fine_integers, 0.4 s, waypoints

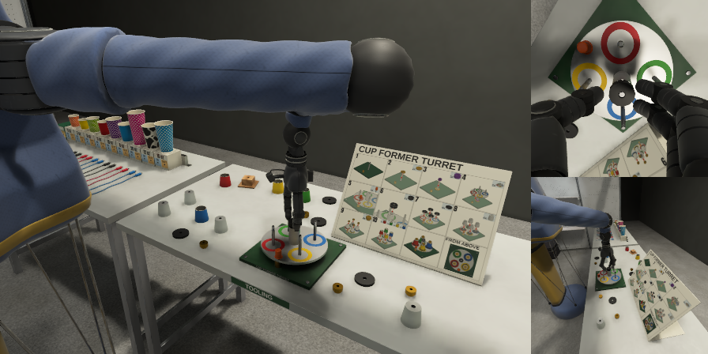R 617 -442 131, -1 0 -100, 77 63 0, 41, tips 0 -33 177, 15 31 178, -15 31 178. Base. Camera -248 -944 710, 75 53 -40, 57 -82 -2
61662,-44183,13117,-13456,-28342,52,4132,0,-3301,17672,1517,3080,17780,-1517,3081,17807,0,0,0

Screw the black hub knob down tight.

61842,-44255,13143,-1637,-31320,34,4178,0,-3342,17644,1517,3083,17777,-1517,3082,17809,-3,-2,-6
